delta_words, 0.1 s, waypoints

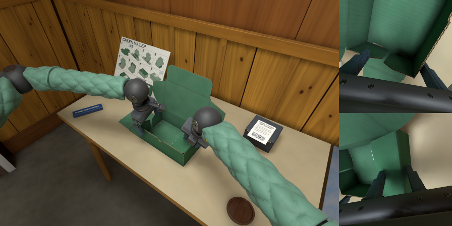R 73 618 489, -15 92 37, 78 34 -53, 46. L -105 623 598, 11 98 17, -53 20 -82, 107. Base. Camera 697, -2 69 73, 100 2 0

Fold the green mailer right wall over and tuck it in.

R down 20 away 4 tipnear 2 cw 4 tipright 15 close 1 L down 12 near 1 tipnear 3 cw 1 tipleft 1 close 1 B500500500
